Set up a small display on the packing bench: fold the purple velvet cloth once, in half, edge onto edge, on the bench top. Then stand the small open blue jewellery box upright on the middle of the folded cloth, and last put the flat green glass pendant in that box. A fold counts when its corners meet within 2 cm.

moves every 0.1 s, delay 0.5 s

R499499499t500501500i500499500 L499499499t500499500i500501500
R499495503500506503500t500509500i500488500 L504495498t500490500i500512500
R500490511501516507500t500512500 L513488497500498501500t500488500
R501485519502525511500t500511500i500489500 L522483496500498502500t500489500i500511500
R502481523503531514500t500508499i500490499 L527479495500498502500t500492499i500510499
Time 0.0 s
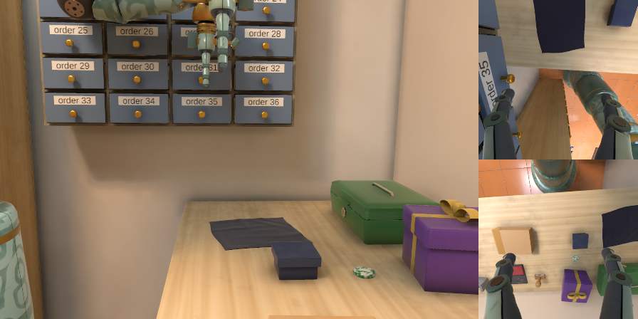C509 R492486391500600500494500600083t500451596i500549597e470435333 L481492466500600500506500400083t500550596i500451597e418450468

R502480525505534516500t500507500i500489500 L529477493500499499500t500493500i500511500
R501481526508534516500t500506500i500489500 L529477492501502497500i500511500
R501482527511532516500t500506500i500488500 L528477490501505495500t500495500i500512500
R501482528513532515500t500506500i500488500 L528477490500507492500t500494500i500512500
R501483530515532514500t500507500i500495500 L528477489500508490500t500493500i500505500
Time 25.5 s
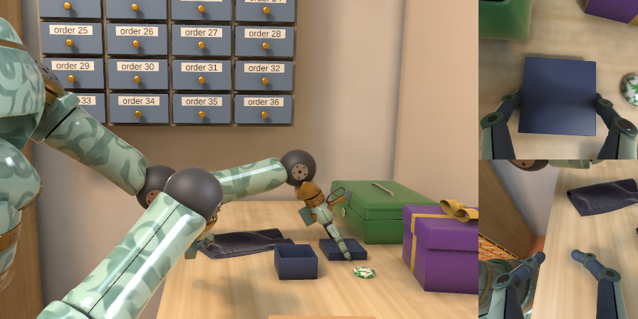C509 R479552398485563576598500519026t500482596i500518597e450552321 L546566437550587503506500400065t500539597i500463597e462539435

Lt500505500i500494500
hold
Lt500502500i500497500
hold
L499491500
L499477500
L493470496
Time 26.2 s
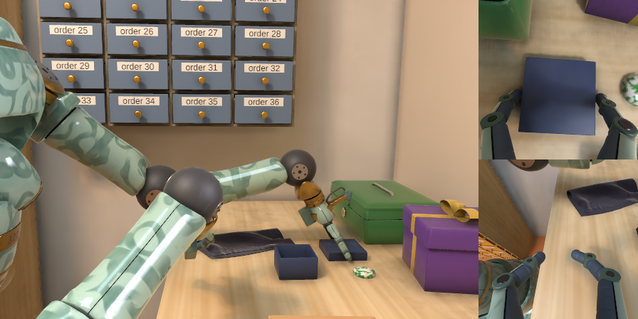C509 R479552398485563576598500519026t500482596i500518597e450552321 L546566437550587503506500400076t500544597i500457597e462539435

L484471488
L474480480e489513500
L465491473
L460497470
L460498469
L465499472
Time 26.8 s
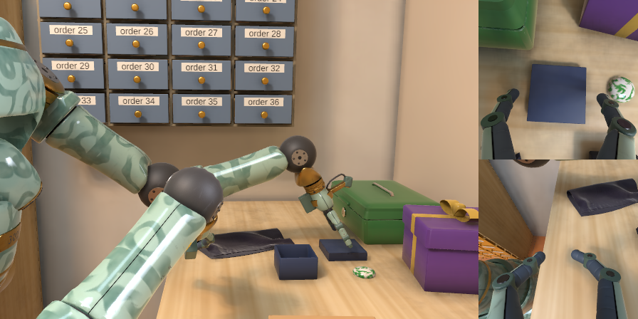C509 R479552398485563576598500519026t500482596i500518597e450552321 L545558437550587503506500400079t500545596i500455597e462538436

L473499479
L483499487
L492499495
hold
hold
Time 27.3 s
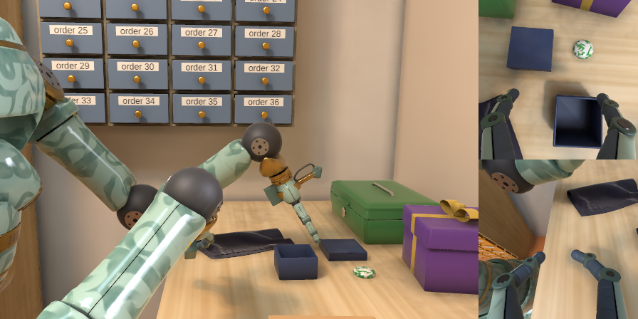C509 R478552398485563576598500519026t500482596i500518597e450552321 L525553421550587503506500400079t500545597i500455597e450550432

hold
hold
hold
L500500500
hold
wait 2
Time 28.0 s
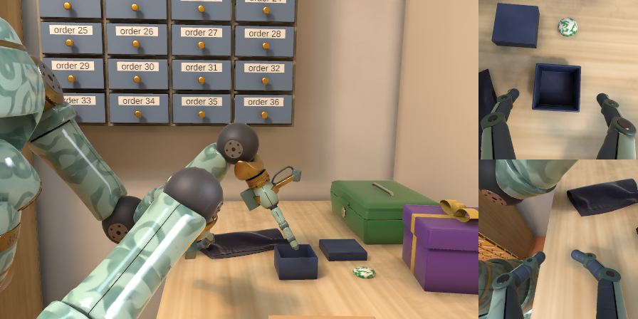C509 R479552398485563576598500519026t500482596i500518597e450552321 L519553416550587503506500400079t500545597i500455597e448552430

L502509500
L505518501
L504519500
L502517500
L500510500
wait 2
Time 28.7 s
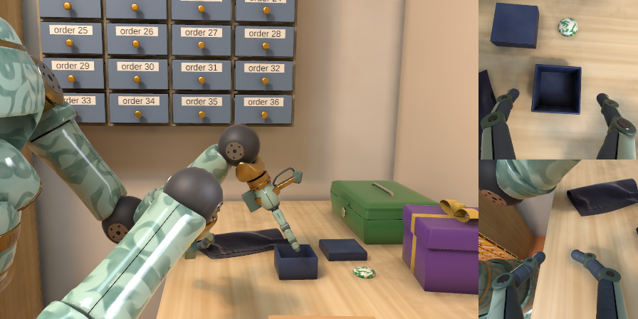C509 R479552398485563576598500519026t500482596i500518597e450552321 L520556416549587503506500400079t500545597i500455597e447553430

hold
Lt500495500i500504500
hold
Lt500495500i500504500
Lt500497500i500504500
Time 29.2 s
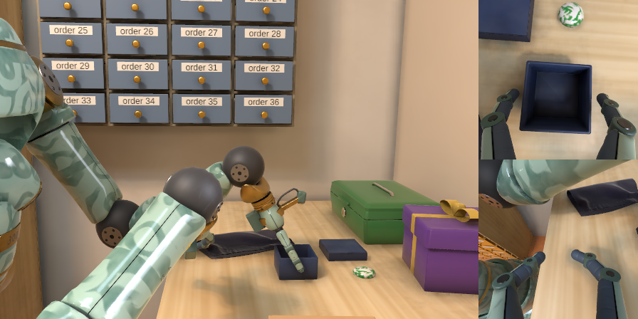C509 R479552398485563576598500519026t500482596i500518597e450552321 L521562416549587503506500400079t500545597i500455597e446554430

Li500504500
Lt500501500i500504500
Lt500504500i500504500
Li500504500
Li500504500
Li500504500
Li500504500
Li500504500
Li500504500
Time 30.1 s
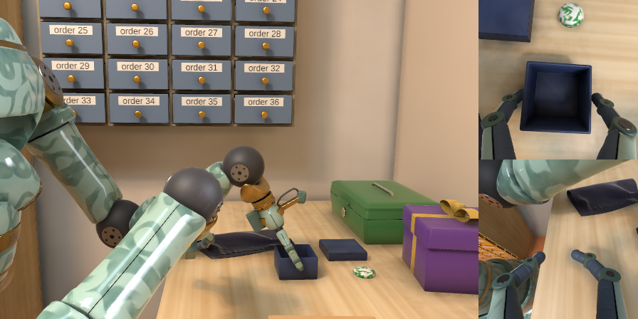C509 R479552398485563576598500519026t500482596i500518597e450552321 L521562416550587503506500400066t500540597i500463597e446554430

Li500504500
Li500505500
Lt500498500i500501500
Lt500491500i500507499
Lt500486501i500513498
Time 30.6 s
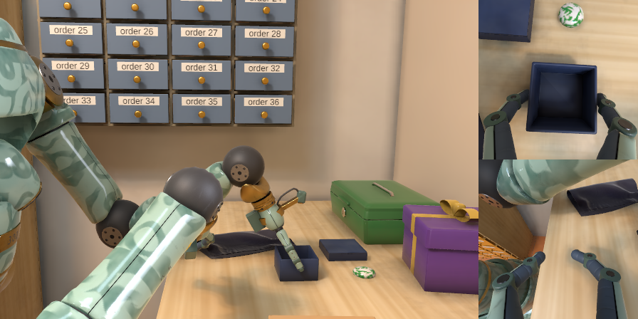C509 R479552398485563576598500519026t500482596i500518597e450552321 L521562416550587503506500400063t500543597i500469597e446554430

Lt500485501i500519497
hold
Lt500487500i500522495
hold
Li500520496
hold
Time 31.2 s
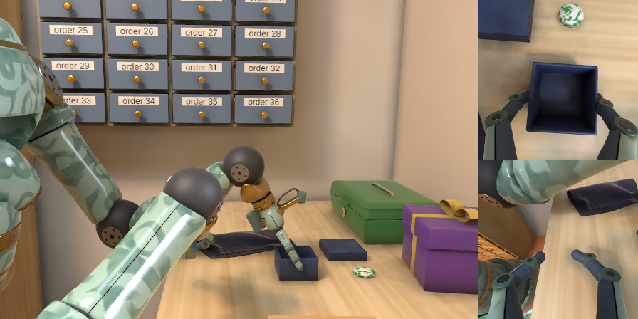C509 R479552398485563576598500519026t500482596i500518597e450552321 L521562416550587503506500400057t500539597i500471597e446554430

hold
L496487504500506500500e503496510
L493475509500512500500
L490478515500517500500
L488485518500520500500
L486492520500522500500
L486497521500522500500
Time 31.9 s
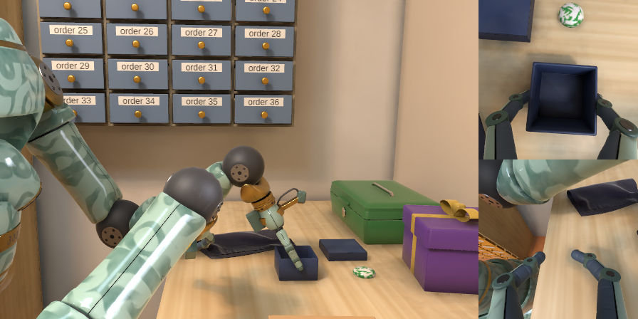C509 R479552398485563576598500519026t500482596i500518597e450552321 L521561416549587502505500400057t500539596i500471597e446554430

L486499521500522500500
L487500521500522500500
L487500520500522500500
L487499520500522500500
L486499520500523500500e492490524
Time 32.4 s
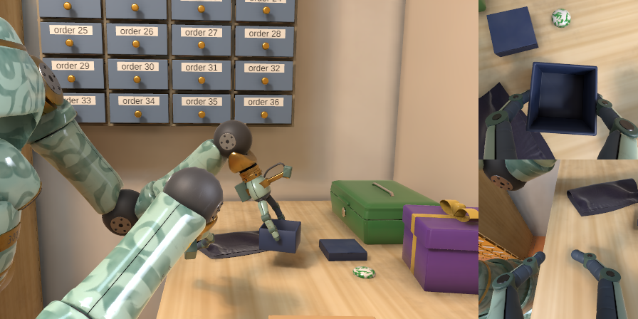C509 R479552398485563576598500519026t500482596i500518597e450552321 L515553425547587485469500405057t500539596i500471597e445552441

L486500520500522500500e491486528
L487500520500521500500e491484527
L488501519499520500500e492483525
L490503515500516500500e494488517
L492504511500512500500e496494509
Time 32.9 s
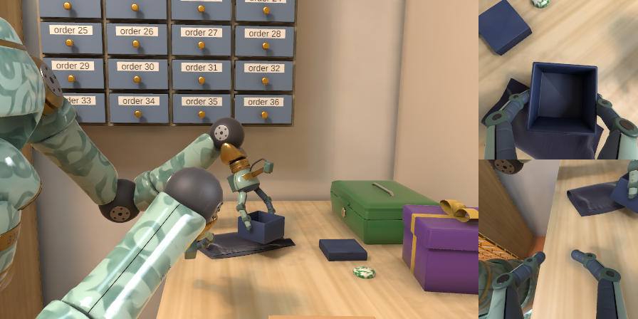C509 R479552398485563576598500519026t500482596i500518597e450552321 L507553438535587465429500429057t500539596i500471597e438548456

L495503505
hold
hold
hold
hold
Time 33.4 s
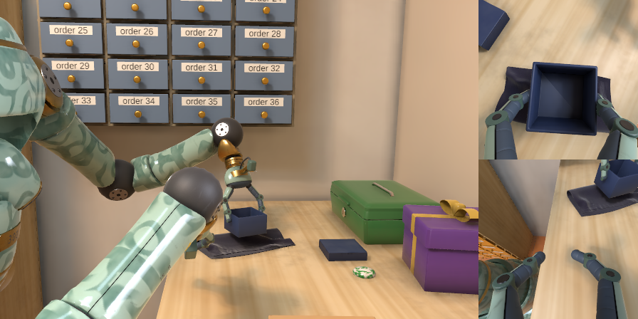C509 R479552399485563576598500519026t500482596i500518597e450552321 L502554447523587456411500455057t500539596i500471597e434542467

hold
L498499498
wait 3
L501506500
L503512501
L502514501
L501512501
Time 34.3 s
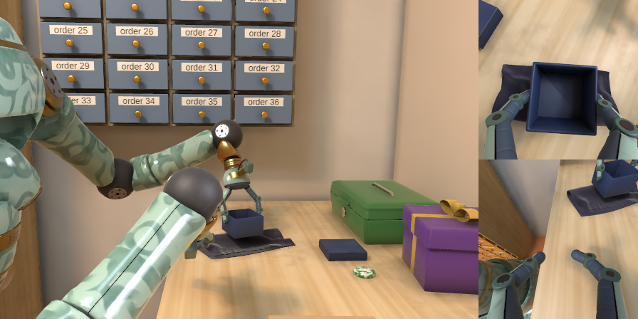C509 R479552399485563576598500519026t500482596i500518597e450552321 L501555447521587455410500457057t500539596i500471597e433541468

L501507500
hold
L499499499
hold
Lt500490501i500515498
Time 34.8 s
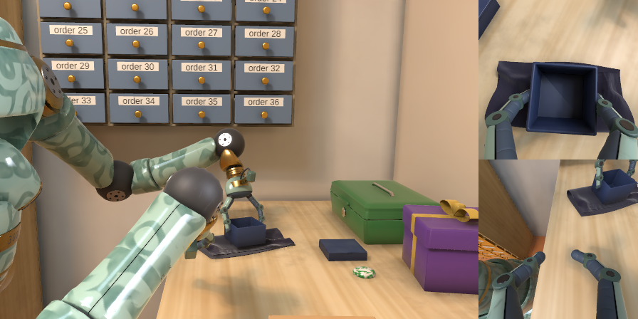C509 R479552399485563576598500519026t500482596i500518597e450552321 L502560448521587455410500457057t500539596i500471597e433542467

Lt500497501i500505500
Lt500501500i500499500
Lt500503500i500497500
Lt500505500i500495500
Lt500506500i500489500
Lt500502500i500491500
Lt500497500i500494500
L499496499t500495500
L499484500
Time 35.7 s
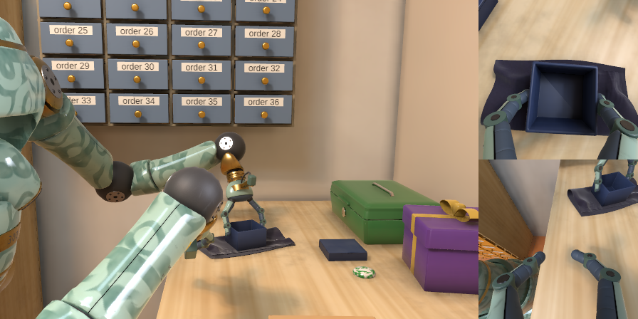C509 R479552398485563576598500519026t500482596i500518597e450552321 L502562448521587455410500457064t500542596i500468597e433543467

L500473499500499499500
L507475494499493499500
L516483487498485499500
L524491479497478498500
L529497475497474497500
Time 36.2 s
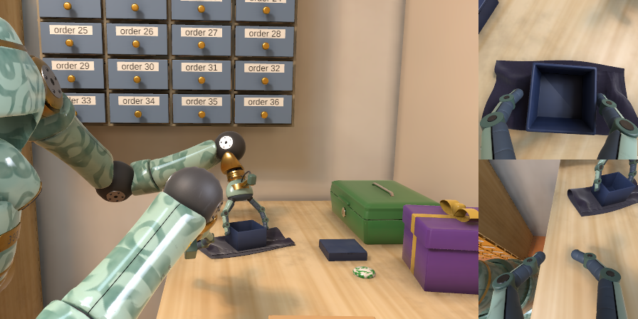C509 R479552399485563576598500519026t500482596i500518597e450552321 L502560448521587455410500457071t500542596i500459597e433542467

L531499474497473496500
L532500473497472496500
L532501472497472496500
L532502473498472495500
L532503473499472495500
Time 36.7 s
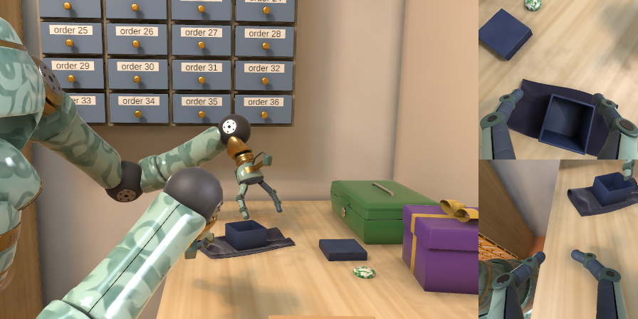C509 R479552399485563576598500519026t500482596i500518597e450552321 L511551442535584459424500435070t500541596i500459597e439542464

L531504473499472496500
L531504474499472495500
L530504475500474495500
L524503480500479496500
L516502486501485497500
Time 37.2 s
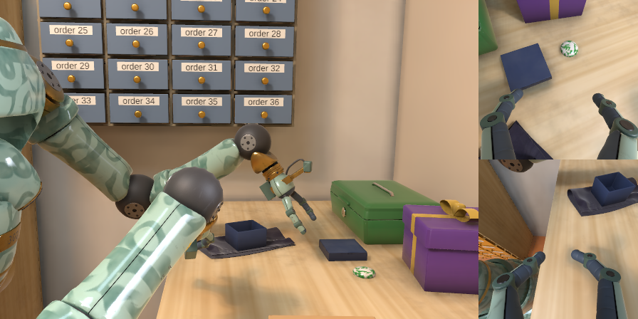C509 R479552398485563576598500519026t500482596i500518597e450552321 L530552428558579480467500405070t500541596i500459597e448546449

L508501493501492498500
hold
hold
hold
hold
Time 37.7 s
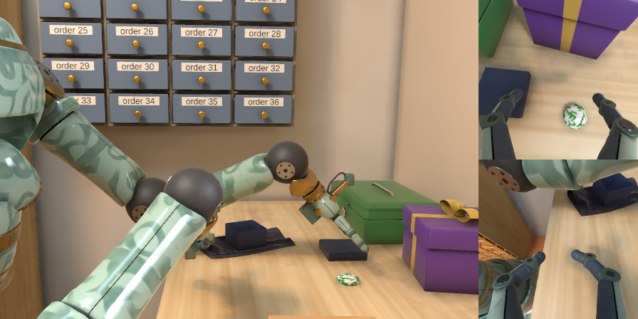C509 R479552398485563576598500519026t500482596i500518597e450552321 L546555415567574509513500401070t500541596i500459597e459543429

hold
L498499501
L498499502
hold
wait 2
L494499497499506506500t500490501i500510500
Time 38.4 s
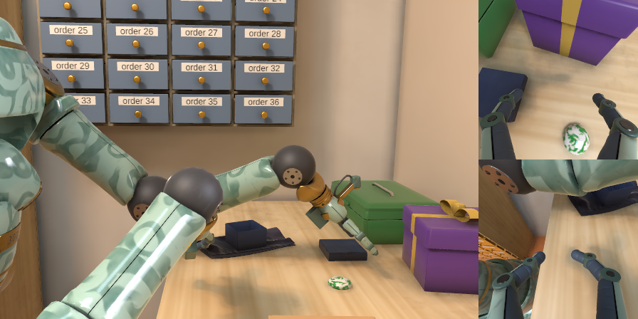C509 R479552398485563576598500519026t500482596i500518597e450552321 L548555414567573512517500401070t500541596i500459597e460542426

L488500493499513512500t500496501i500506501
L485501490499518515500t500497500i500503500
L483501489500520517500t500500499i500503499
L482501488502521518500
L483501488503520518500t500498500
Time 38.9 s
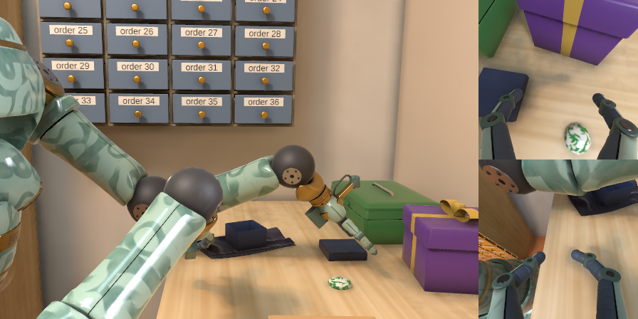C509 R479552398485563576598500519026t500482596i500518597e450552321 L547555414565576509514500401068t500539596i500461597e461542426

L486501490503516514500t500496500i500503500
L490501493502512510500t500499500i500503500
L494500497501506505500t500495500i500510500
L497499499t500498500i500501500
L499499500500500500500t500497500i500505500
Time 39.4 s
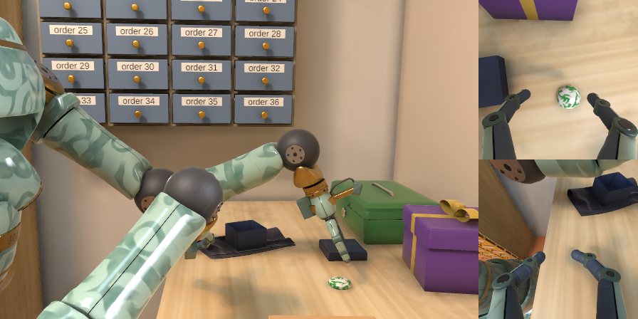C509 R479552398485563576598500519026t500482596i500518597e450552321 L538556408537592492477501403056t500535596i500468596e464537427

Lt500500501i500496500
Lt500501500
L499501500t500501500
L502510499
L506519498
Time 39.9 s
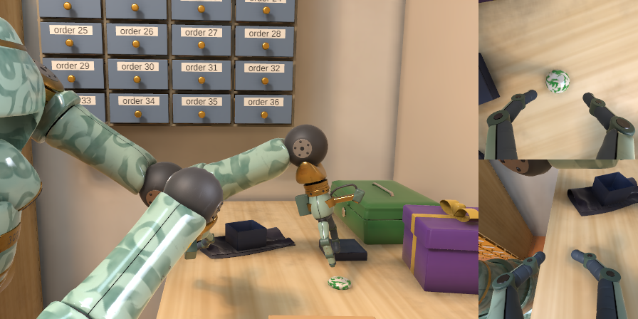C509 R479552398485563576598500519026t500482596i500518597e450552321 L535557406528596490466500406046t500530596i500473597e465536426

L505522499
L501519499
L499511499
hold
hold
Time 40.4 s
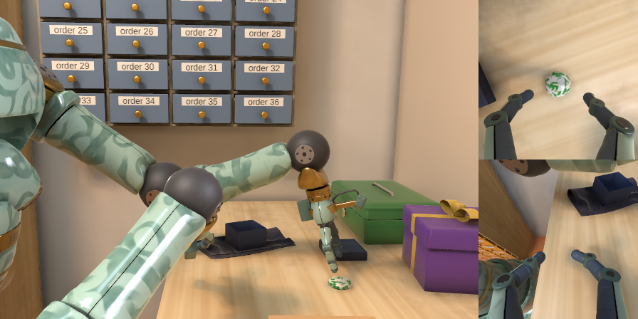C509 R479552398485563576598500519026t500482596i500518597e450552321 L537560405527596490466500406050t500531596i500470597e465536426

Lt500495500i500505500
hold
Lt500495500i500505500
Lt500495500i500505500
Lt500495500i500505500
Lt500495500i500505500
